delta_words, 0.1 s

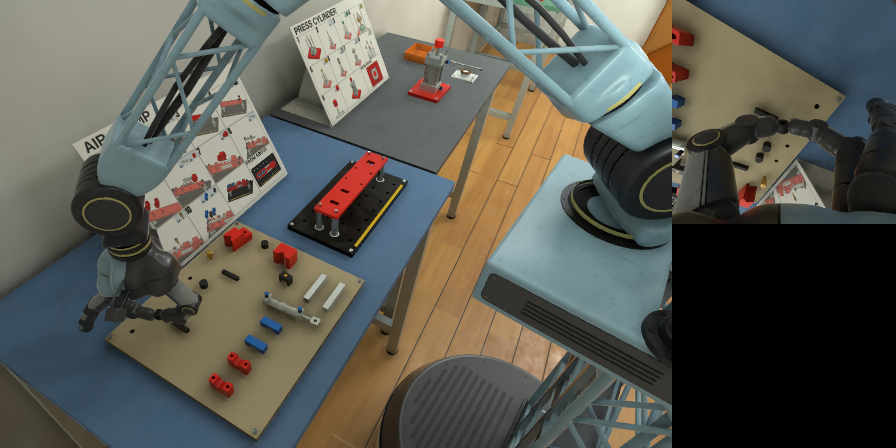R -275 646 437, -1 100 1, -100 -1 7, 11, tips 0 -19 158, 30 110 167, 0 15 160, -30 110 168. Camera 1547, 3 68 73, 100 -5 0

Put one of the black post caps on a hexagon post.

R right 4 away 2 ccw 17 close 11t500501499i500500500m500498499r500500500
